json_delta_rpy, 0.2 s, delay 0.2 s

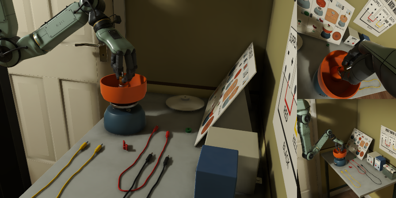R 487 89 190, -1 0 -100, 91 -40 0, 18, tips 18 37 148, 31 72 150, 8 75 150, -13 49 76. Base. Camera 900 -730 485, -34 86 -38, 93 36 -1

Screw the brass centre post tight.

{"arm": {"position": {"x": 0.4, "y": -0.4, "z": -0.1}, "rotation": {"roll": -0.4, "pitch": -0.1, "yaw": -10.9}, "grip": 0.01, "thumb": {"thumb_x": 1.1, "thumb_y": 0.8, "thumb_z": 0.2}, "ring": {"ring_x": 0.0, "ring_y": 0.0, "ring_z": -1.2}}}
